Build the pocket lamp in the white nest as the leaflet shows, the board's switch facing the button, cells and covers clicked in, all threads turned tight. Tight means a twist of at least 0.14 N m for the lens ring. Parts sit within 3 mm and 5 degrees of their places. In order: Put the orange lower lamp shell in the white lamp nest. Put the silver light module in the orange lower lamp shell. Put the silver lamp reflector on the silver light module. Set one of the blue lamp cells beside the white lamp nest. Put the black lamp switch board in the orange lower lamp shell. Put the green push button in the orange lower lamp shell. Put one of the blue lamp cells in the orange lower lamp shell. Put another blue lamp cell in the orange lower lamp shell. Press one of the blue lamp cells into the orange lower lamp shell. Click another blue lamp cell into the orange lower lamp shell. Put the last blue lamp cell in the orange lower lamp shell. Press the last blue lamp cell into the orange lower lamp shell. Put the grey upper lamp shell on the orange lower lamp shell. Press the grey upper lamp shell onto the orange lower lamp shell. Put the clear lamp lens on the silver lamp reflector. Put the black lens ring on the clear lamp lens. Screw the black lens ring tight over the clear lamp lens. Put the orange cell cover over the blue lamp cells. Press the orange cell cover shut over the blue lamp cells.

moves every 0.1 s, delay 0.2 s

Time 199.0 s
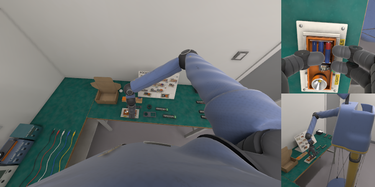C555 R478727345500600499493499400011t500482659i515516660m485516660e569592376 E495555

R499503500
R499503499
R499502499
R499501499
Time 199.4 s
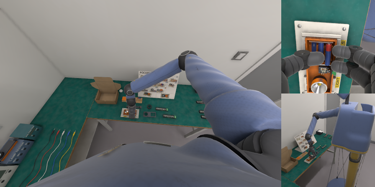C555 R478730345500600498493498400011t500482659i515516660m485516660e569593375 E495555

R499501499
Rt500503500i500498500m500498500
Rt500506500i500495500m500495500
hold
Ri500495500m500495500
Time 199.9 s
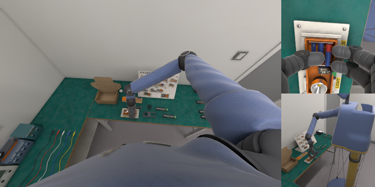C555 R478730345500600498493498400010t500483659i515515660m485516660e569594375 E495555

Rt500500501i500500501m500495500
Rt500500499i500499499m500499499
Rt500502498i500498499m500499499
R500501499500500499500
